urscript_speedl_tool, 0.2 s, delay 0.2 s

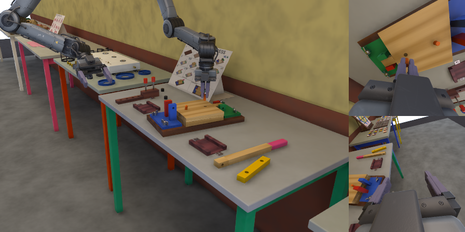R -312 356 1240, 49 46 -74, -83 1 -55, 94. L 141 465 1391, -1 100 1, -98 -1 20, 10. Base. Camera 1407, 0 38 92, 100 0 0

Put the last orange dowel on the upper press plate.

speedl(in_tool([0.000, 0.000, 0.000, 0.00, 0.00, 0.00]), a=5) # right
rq_move(0) # right
speedl(in_tool([0.000, 0.000, 0.000, 0.00, 0.00, 0.00]), a=5) # left
rq_move(255) # left
set_base([0.000, 0.000, 0.00])
